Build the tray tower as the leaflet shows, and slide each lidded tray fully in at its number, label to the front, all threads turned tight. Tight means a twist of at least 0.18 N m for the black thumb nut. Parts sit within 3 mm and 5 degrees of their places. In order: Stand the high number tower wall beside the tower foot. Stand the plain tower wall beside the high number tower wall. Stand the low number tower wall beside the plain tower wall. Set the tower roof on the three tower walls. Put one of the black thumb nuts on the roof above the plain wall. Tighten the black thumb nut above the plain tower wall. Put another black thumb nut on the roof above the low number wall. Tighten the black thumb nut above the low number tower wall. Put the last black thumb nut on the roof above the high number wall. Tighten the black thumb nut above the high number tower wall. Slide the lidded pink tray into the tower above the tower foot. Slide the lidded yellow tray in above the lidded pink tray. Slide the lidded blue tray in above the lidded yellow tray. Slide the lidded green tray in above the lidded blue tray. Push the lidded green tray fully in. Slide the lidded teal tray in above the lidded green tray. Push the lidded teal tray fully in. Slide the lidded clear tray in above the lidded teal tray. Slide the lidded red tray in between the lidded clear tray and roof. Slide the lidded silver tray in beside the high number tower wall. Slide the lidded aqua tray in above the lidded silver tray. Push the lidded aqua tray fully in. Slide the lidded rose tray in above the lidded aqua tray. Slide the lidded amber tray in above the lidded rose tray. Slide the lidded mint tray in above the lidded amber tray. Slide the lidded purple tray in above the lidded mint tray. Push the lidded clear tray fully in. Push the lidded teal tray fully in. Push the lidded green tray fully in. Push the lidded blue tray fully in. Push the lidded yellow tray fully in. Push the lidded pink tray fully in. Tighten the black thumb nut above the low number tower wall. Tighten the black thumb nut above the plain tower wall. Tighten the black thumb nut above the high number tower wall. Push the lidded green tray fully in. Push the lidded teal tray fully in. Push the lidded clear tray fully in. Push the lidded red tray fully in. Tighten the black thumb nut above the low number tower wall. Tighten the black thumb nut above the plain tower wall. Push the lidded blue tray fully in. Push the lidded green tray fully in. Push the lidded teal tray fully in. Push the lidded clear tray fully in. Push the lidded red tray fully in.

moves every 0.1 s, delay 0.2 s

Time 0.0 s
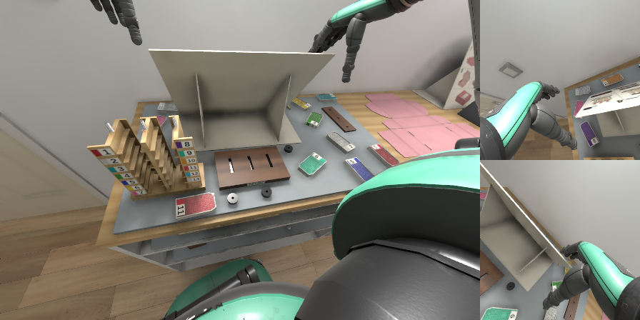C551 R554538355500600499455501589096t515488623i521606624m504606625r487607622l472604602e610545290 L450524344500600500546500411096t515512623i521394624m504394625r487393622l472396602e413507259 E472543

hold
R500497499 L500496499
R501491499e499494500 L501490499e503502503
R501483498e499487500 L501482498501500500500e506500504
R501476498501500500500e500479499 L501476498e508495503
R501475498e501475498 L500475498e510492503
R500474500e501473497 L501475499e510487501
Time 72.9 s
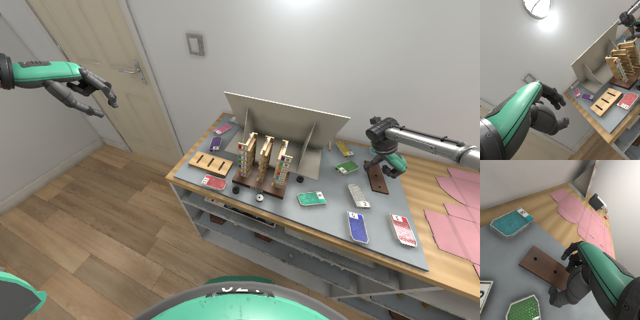C548 R635628349500600500596500471041t515508617i515585618m506543574r490540566l479539560e610548276 L413552343522594526439534428023t515472625i524434626m507435626r490460566l479461559e371522233 E500545

R500506500t500505492i500495492
R500505500
R500504500t501505493i501495493
Rt501504496i501495497
Rt501504497i500500501
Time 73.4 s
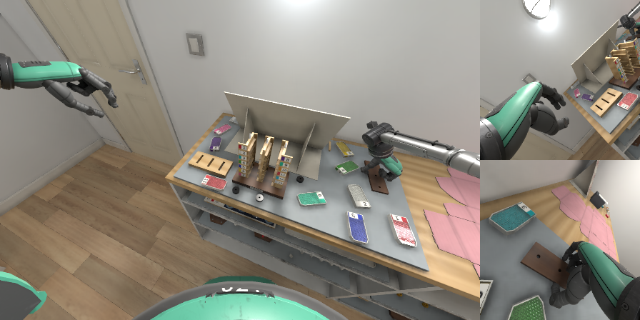C548 R635632349500600500595500470033t515514609i515580610m506543574r490540566l479539560e608550278 L413552343522594526439534428023t515472625i524434626m507435626r490460566l479461559e371522233 E500545

Rt501505499
Rt500502500i501497499
Rt500502500i501494497m500500498r500500498l500500498
R501499500m500500497r500500497
R500496500t500505499i501494497m500500497l501500497
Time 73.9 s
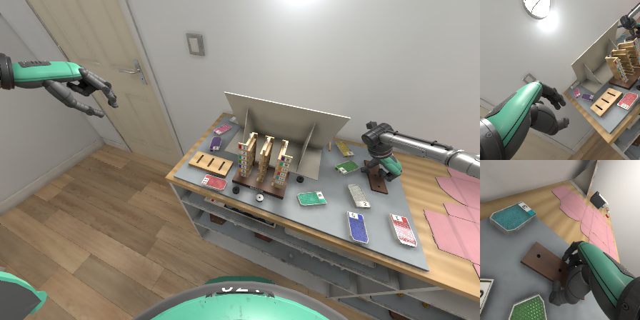C548 R634632349500600500595500470030t516517607i516579609m506543574r490540566l479539560e608550278 L413552343522594526439534428023t515472625i524434626m507435626r490460566l479461559e371522233 E500545

R500493500t500506499i501494498m500500497r500500497
R500492500t500507498i501493498m500500497r500500497l501500497
R500491500t500508498i501492498m500500497r500500497
R500490500
R500488499t499509498i501490497m500500497r500501498l500501498
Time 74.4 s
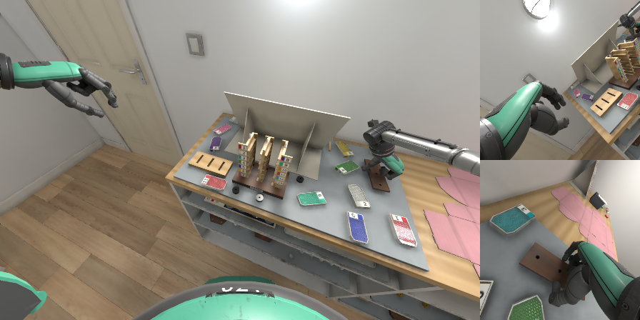C548 R634629349500600500595500470030t517516608i516579608m506544569r490540561l479539555e609549277 L413552343522594526439534428023t515472625i524434626m507435626r490460566l479461559e371522233 E500545

R500486499
R500484500t499510497i501489496m500500497r500501498l500501498
R500483500
R500488499t500511497m500501498r499501498l500501498
R499495500
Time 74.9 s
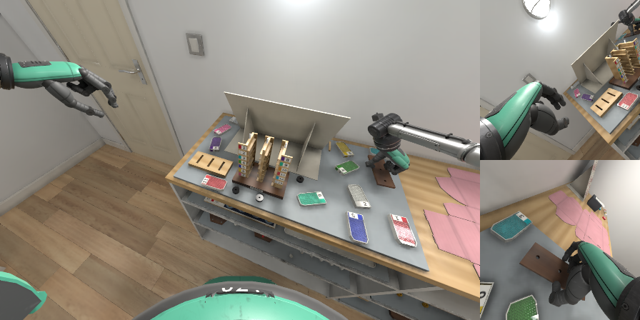C548 R635623349500600500595500470030t516516608i516579608m506544565r491541559l479540553e611547275 L413552343522594526439534428023t515472625i524434626m507435626r490460566l479461559e371522233 E500545

hold
Rt500510497m500501499r500501499l500501499
R500499500
R499495501500499500500 L504501501501501499500
R496490503500497500500e502492498 L510504502
R492480506500494500500 L521509505503502497500
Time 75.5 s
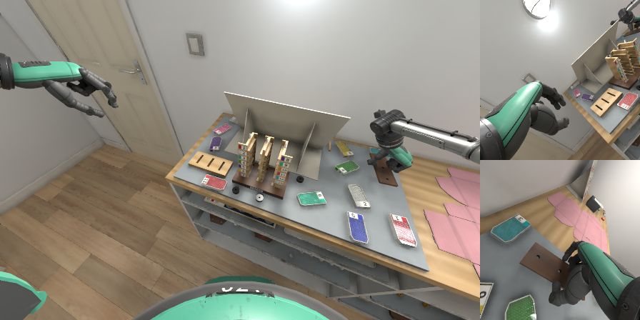C548 R634621349500600500595500470031t516517608i516579608m506545563r490542557l478542551e611546275 L413552343522594526439534428023t515472625i524434626m507435626r490460566l479461559e371522233 E500545

R487470508500491500500 L533515509505504495500
R484460511500489500500 L542519512507505494500
R481455513500487500500 L548521513508506493500
R480452513500486500500 L551522514508506492500
R479452512500486500500e501483500 L552522515508506491500
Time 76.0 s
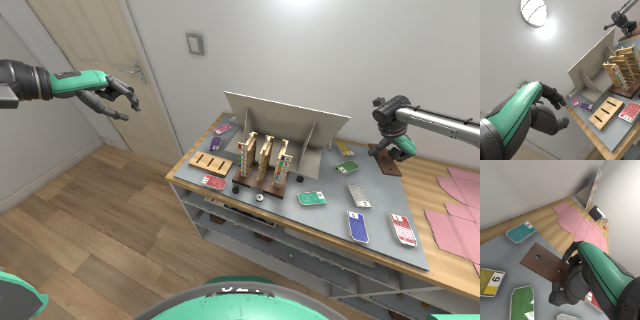C548 R629608353500600500598500483031t516517608i516579608m506545563r490542556l478542551e613540273 L427558347529590531438543435023t515472625i524434626m507435626r490460566l479461559e370534239 E500545

R477453511500486500500 L552522515508506492500
R474454508500485501500 L552523514507506492500
R471457503500485501500 L552523514505504494500e524535526
R468460497500486500500 L552523514504503496500e525528527
R464464492500486500500 L548520513
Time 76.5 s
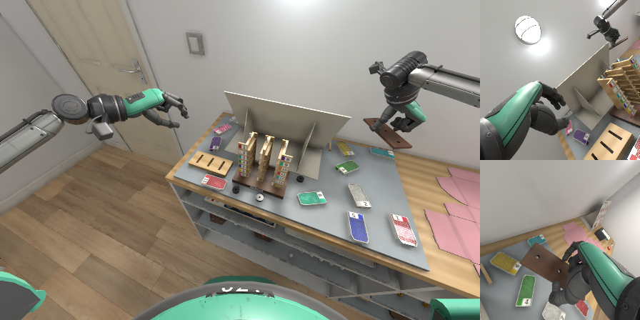C548 R617582359500600500600500509031t516516608i516579608m506545563r490542556l478542551e614532273 L455570355546580538438560449023t515472625i524434626m507435626r490460566l479461559e378561254 E500545

R461470486500486500500 L543519512501500499500
R459475480500486500500 L533514509
R457482475499486500500 L521510506
R456487472499486501500e503494492 L509505503500500500500
R456491470499486501500e504494492 L502502501
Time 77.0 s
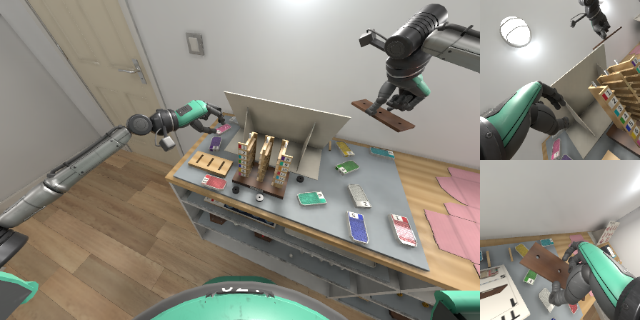C548 R597564353501600501594499535031t516516608i516579608m506545563r490542556l478542551e616528269 L480581362551577539440564453023t515472625i524434626m507435626r490460566l479461559e391572267 E500545

R455495470499486500500
R454499472499486500500
R453502476499486501500
R451504481500486501500
R449507488500486501500e486497520
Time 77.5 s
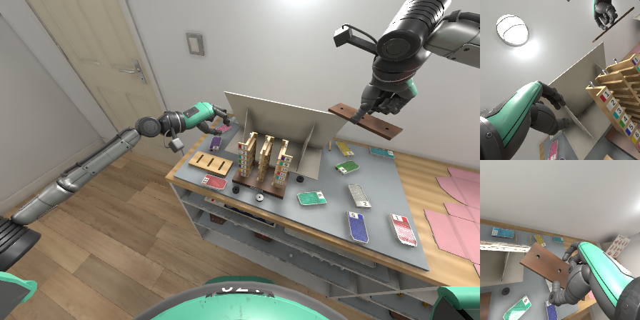C548 R574560338501600500581499558031t516516608i516579608m506545563r490542556l478542551e617526267 L482582363551577539439564453023t515472625i524434626m507435626r490460566l479461559e393574268 E500545

R448510495499486501500e481495525
R450513504499486500500e478497528
R452516511500486500500e475500529 L500500500
R453518517500486501500
R455518521500486501500
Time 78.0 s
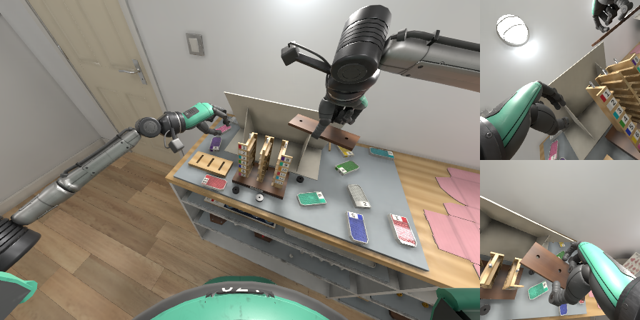C548 R547564333501600500563499577031t516516608i516579608m506545563r490542556l478542551e609525279 L482583363551577539440564453023t515472625i524434626m507435626r490460566l479461559e393574268 E500545

R459518522500487501500t499510497i502488497m500500499r500501499
R464516521500489501500
R473512516501491501500
R483508511501494500500
R492504506501497500500
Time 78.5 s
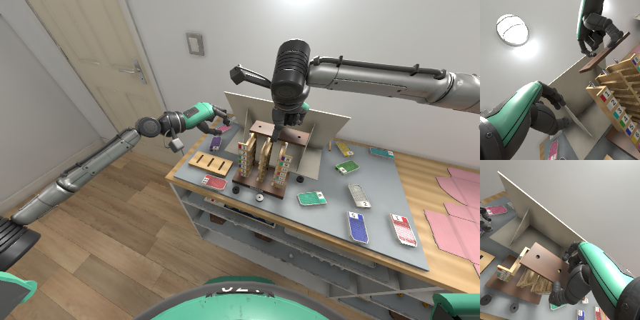C548 R524574343501600499543500590031t516517608i516579608m506545563r490543556l478542551e594527292 L482582363551577539440564453023t515472625i524434626m507435626r490460566l479461559e393574268 E500545

hold
R500500500
hold
hold
R501502500500500501500e501498499
R501505499499500502500
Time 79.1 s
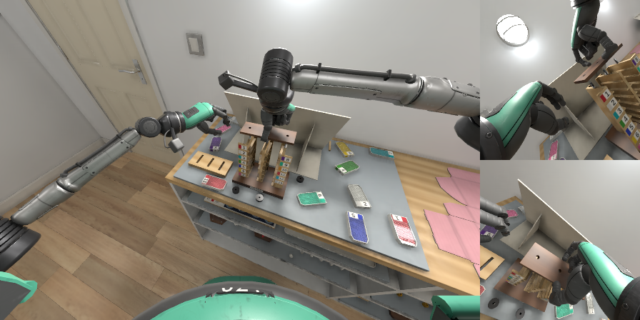C548 R519576346501600500537500593031t516517608i516579608m506545562r490543556l478542551e591529294 L482582363551577539440564453023t515472625i524434626m507435626r490460566l479461559e393574268 E500545

R502506499499501503500
R502506499
R502505499
R501502500500500501500
R500500500
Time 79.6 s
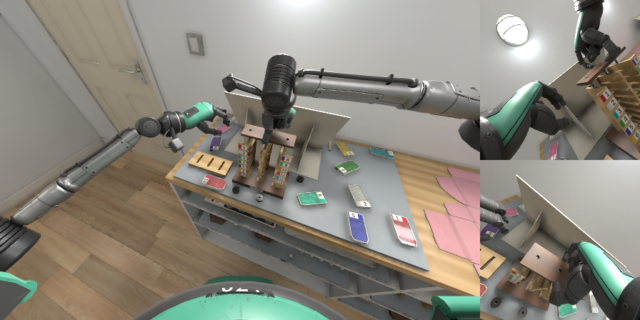C548 R519579345497600499538502592031t516517608i516579608m506545562r490543556l478542551e592529293 L482582363551577539440564453023t515472625i524434626m507435626r490460566l479461559e393574268 E500545

hold
hold
hold
R499500499499500499500
R499502499
R500503500
